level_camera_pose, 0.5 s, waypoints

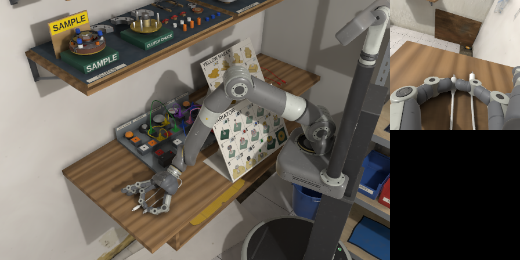R -210 1242 1035, -60 50 -62, -78 -18 61, 4, tips 0 -17 158, 30 116 164, 0 10 161, -30 116 164. Base. Camera 2116, -1 63 78, 100 1 0
R448810509440550438422482561004t500500500i500500500m500500500r500500500 B500500500

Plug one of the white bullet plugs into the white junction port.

R448805509440550438423482561000t500508495i500485510m500487492r500485510
